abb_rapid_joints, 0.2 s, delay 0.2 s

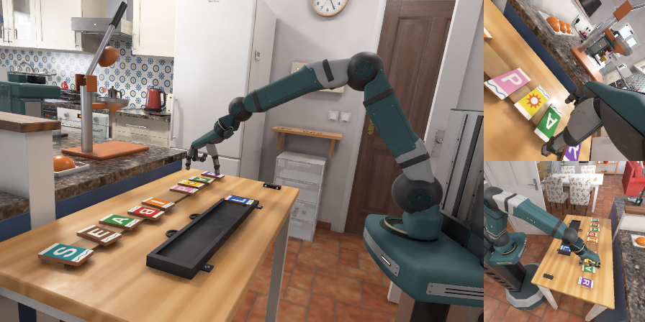R joints 20 25 93 25 -8, 648 -205 52, -2 -9 -100, 97 -23 0, 61, tips 15 -5 124, 15 98 125, 6 43 74. Torso joints 480. Camera 512 761 308, 1 -98 -22, -99 -3 10
MoveAbsJ [20.1,25.3,92.5,25.0,-8.4], vmax, fine, tool0;
g_MoveTo 60.8;
Set_thumb [15.1,-5.0,124.4];
Set_index [15.2,98.4,125.2];
Set_middle [6.2,43.2,73.7];
Set_torso [480.0];

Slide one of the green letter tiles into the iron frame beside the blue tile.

MoveAbsJ [20.2,25.5,92.9,24.1,-8.7], vmax, fine, tool0;
g_MoveTo 61.3;
Set_thumb [15.1,-5.4,124.5];
Set_index [14.9,98.8,125.0];
Set_middle [6.2,43.4,73.4];
